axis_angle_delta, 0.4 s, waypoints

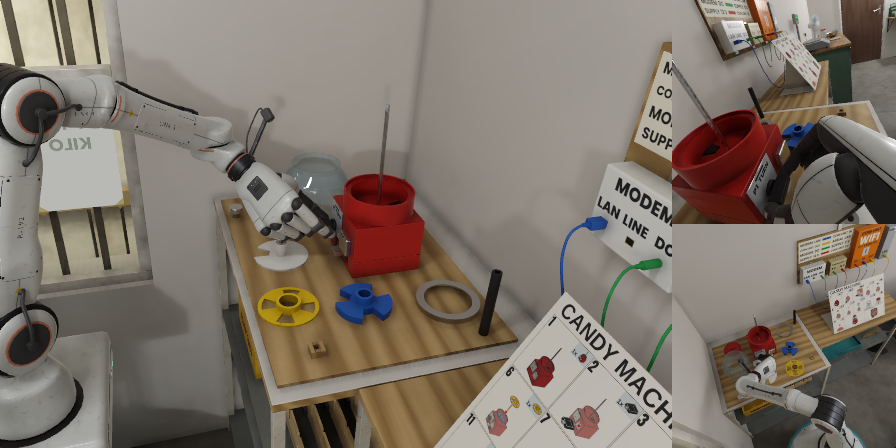R 635 172 79, 77 1 -64, -1 -100 -3, 24, tips 22 35 176, 21 95 178, 9 64 89, -14 61 79, -31 60 72. Base. Camera 312 -829 701, 28 81 -51, 95 -30 5

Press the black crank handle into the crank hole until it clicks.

position: 0.6 -0.1 -0.4; rotation: -0.29 0.39 -0.87 0.1; gripper: 0.9; thumb: 0.3 3.0 -0.8; index: 0.5 -3.0 -0.9; middle: 0.0 0.0 0.0; ring: 0.0 0.0 0.0; little: 0.1 0.0 0.0
base: 0.0 0.0 0.0
